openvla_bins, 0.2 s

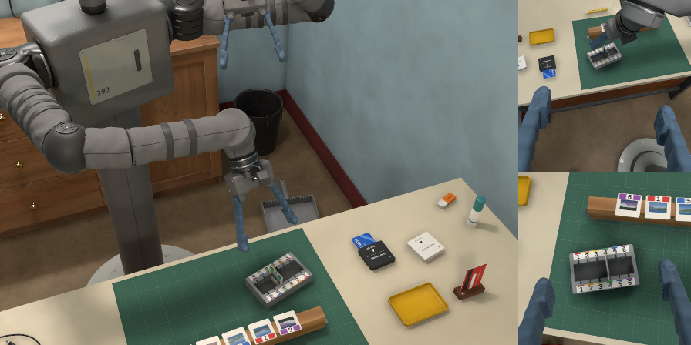R 20 136 1321, 30 90 31, -80 41 -44, 124. L -15 -264 1383, 12 99 2, -99 12 3, 124. Camera 1170, 1 -72 -69

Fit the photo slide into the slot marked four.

128 128 128 128 128 128 255 128 128 128 128 128 128 255
